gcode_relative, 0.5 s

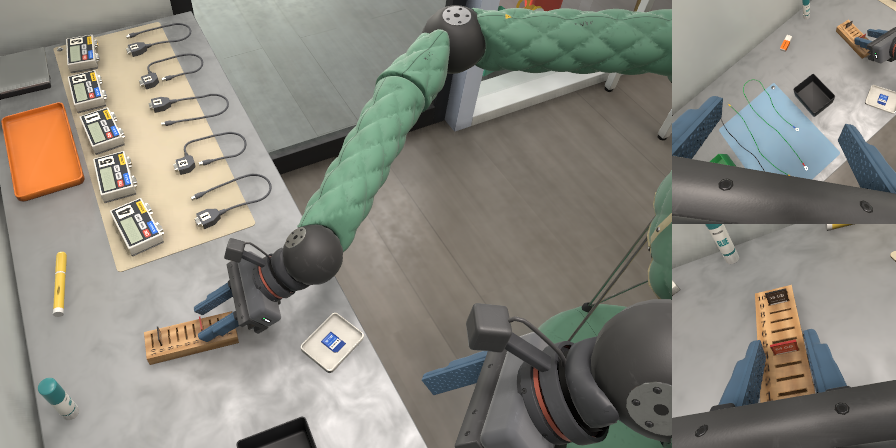R 825 481 41, 68 49 -54, 59 -81 0, 38. L 471 655 372, 66 17 -73, -9 -95 -30, 110. Camera 472 851 892, 21 -57 -79, -94 -35 0

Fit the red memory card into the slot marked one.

T1 G91 G1 X0.1 Y0.1 Z-0.6 A0.0 B0.0 C0.0 S1.3
T2 G91 G1 X-0.4 Y-0.2 Z0.3
